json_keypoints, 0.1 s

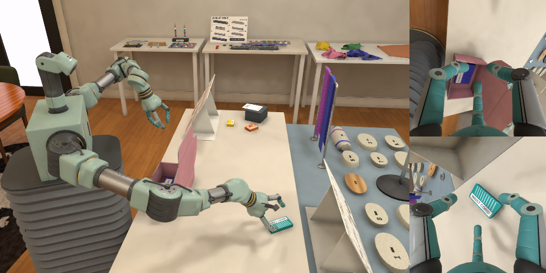R 734 -352 76, 69 7 -72, -72 -7 -69, 86, tips 0 -51 147, 44 26 147, -44 25 147. L 419 180 261, 36 -10 -93, 88 38 30, 39, tips 0 28 146, 24 -14 147, -24 -14 147. Base. Camera 237 -1185 942, 24 84 -48, 96 -28 -2
{"right": {"points": [651.0, -360.4, 162.0, 771.7, -348.0, 112.4, 696.1, -355.6, 39.0], "thumb": [0.0, -50.6, 146.7], "index": [44.4, 25.7, 146.7], "middle": [-43.9, 25.3, 146.5]}, "left": {"points": [375.8, 191.5, 372.2, 444.9, 191.0, 269.7, 392.8, 168.5, 252.0], "thumb": [0.0, 27.6, 146.4], "index": [24.1, -13.6, 146.7], "middle": [-24.2, -14.0, 146.6]}, "base": [0.0, 0.0, 0.000]}

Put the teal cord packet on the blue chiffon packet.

{"right": {"points": [663.5, -359.3, 150.3, 782.2, -347.2, 98.6, 710.3, -354.4, 29.1], "thumb": [0.0, -46.6, 146.7], "index": [40.4, 23.7, 146.7], "middle": [-40.9, 23.3, 146.5]}, "left": {"points": [376.8, 191.4, 371.9, 445.5, 190.8, 269.1, 393.8, 168.4, 251.6], "thumb": [0.0, 28.2, 146.4], "index": [24.1, -13.1, 146.3], "middle": [-24.1, -13.8, 146.6]}, "base": [0.1, 0.1, 0.000]}
